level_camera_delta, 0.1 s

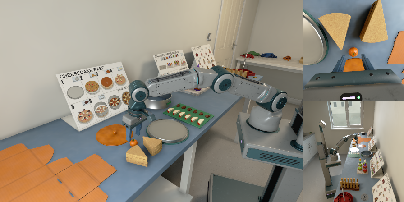R -66 490 695, -11 99 9, -61 1 -79, 50. Base. Camera 544, 1 42 91, 100 -3 0

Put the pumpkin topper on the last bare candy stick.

R500520501 B500500500
